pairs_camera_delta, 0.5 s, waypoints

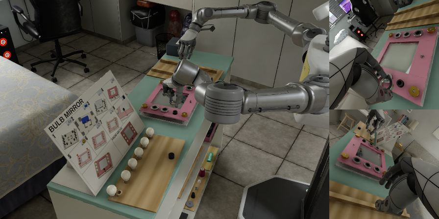R 117 -277 1735, -11 88 47, -61 31 -72, 36, tips 14 25 134, 26 77 136, 6 76 135, -11 44 71. L 40 -36 1415, 0 81 58, 49 50 -71, 19, tips 15 -26 134, 16 -75 136, 7 -47 73, -11 -45 65. Base. Camera 1740, -1 -81 -59

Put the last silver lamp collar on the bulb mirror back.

R: position x=+0 y=+0 z=+0 grip=+1 thumb thumb_x=+0 thumb_y=-1 thumb_z=+0 middle middle_x=+0 middle_y=+1 middle_z=+1 ring ring_x=+0 ring_y=+0 ring_z=+0 | L: position x=+9 y=+26 z=+47 rotation rx=+0.2 ry=+8.4 rz=+5.8 grip=-15 thumb thumb_x=+0 thumb_y=-6 thumb_z=-1 index index_x=+1 index_y=+7 index_z=-1 middle middle_x=+0 middle_y=+0 middle_z=+0 ring ring_x=+0 ring_y=+0 ring_z=+0 | base forward=+0 left=+0 turn_left=+0.0
